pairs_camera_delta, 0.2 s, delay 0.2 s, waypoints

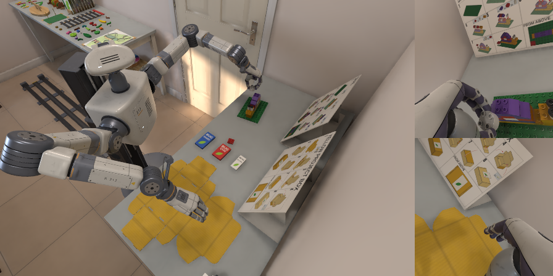R -64 260 819, 2 62 78, 97 17 -16, 96, tips 15 -12 123, 21 106 124, 4 106 125, -13 107 122, -28 104 102. L 257 -291 1242, 2 64 77, -100 5 -1, 23, tips 15 -26 124, 24 -65 125, 6 -64 125, -10 -42 57, -22 -41 52. Base. Camera 930, -2 -63 -78

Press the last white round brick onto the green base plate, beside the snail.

R: position x=+0 y=+0 z=+0 rotation rx=+0.0 ry=+0.0 rz=+0.0 | L: position x=+11 y=-7 z=+53 rotation rx=+0.1 ry=-6.9 rz=-8.5 grip=-15 thumb thumb_x=+3 thumb_y=-30 thumb_z=-11 index index_x=-3 index_y=+16 index_z=-6 middle middle_x=+0 middle_y=+15 middle_z=-6 ring ring_x=+1 ring_y=+0 ring_z=+0 little little_x=+0 little_y=+0 little_z=-1 | base forward=+0 left=+0 turn_left=+0.0
